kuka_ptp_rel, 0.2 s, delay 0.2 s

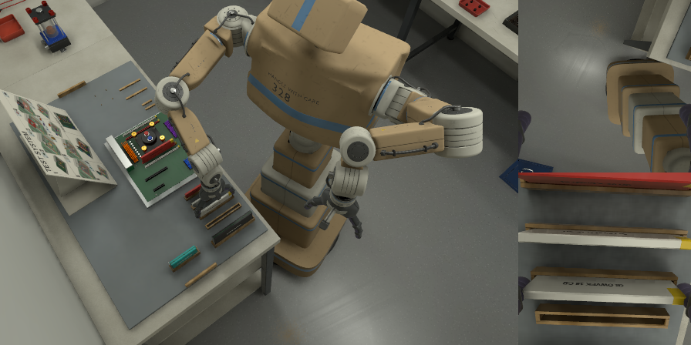R joints 87 8 -114 80 -65 0 3, 397 -133 45, 0 -1 -100, -94 34 0, 126, tips 0 -73 146, 0 71 146. L joints 144 28 -124 105 -73 42 -111, 369 256 360, 0 0 -100, 0 -100 0, 126, tips 0 75 146, 0 -74 147. Torso joints 553. Base. Camera 811 318 1388, -39 -26 -88, -54 84 0

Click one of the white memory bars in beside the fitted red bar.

R: PTP_REL {A1 2.99, A2 4.63, A3 -0.29, A4 6.10, A5 -0.36, A6 0.57, A7 0.99}
R: GRIP(111.7)
L: PTP_REL {A1 -0.29, A2 0.12, A3 0.03, A4 0.28, A5 0.22, A6 -0.37, A7 0.29}
SET_torso({t1 2.3})
